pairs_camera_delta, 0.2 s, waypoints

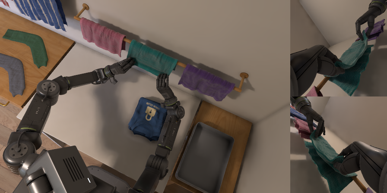R 84 -103 1094, -1 -98 21, -65 -15 -75, 0, tips 14 37 102, 16 49 105, 3 38 105, -11 39 103, -23 40 92. L -64 -175 1109, 80 -59 9, -34 -32 88, 0, tips 12 -32 106, 18 -42 106, 5 -41 106, -10 -39 103, -23 -71 92. Base. Camera 1999, 8 -42 -90

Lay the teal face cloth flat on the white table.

R: position x=-3 y=+4 z=-5 rotation rx=-0.1 ry=-4.6 rz=-0.6 grip=+1 thumb thumb_x=+3 thumb_y=+23 thumb_z=-13 index index_x=+1 index_y=-16 index_z=-6 middle middle_x=+2 middle_y=-9 middle_z=-6 ring ring_x=+0 ring_y=+0 ring_z=+0 little little_x=+0 little_y=+0 little_z=+0 | L: position x=-3 y=+5 z=-5 rotation rx=-3.4 ry=+2.5 rz=+1.3 thumb thumb_x=+6 thumb_y=-36 thumb_z=-20 index index_x=-3 index_y=+22 index_z=-11 middle middle_x=+0 middle_y=+11 middle_z=-6 ring ring_x=+0 ring_y=+0 ring_z=+0 little little_x=+0 little_y=+0 little_z=+0 | base forward=+0 left=+0 turn_left=+0.0
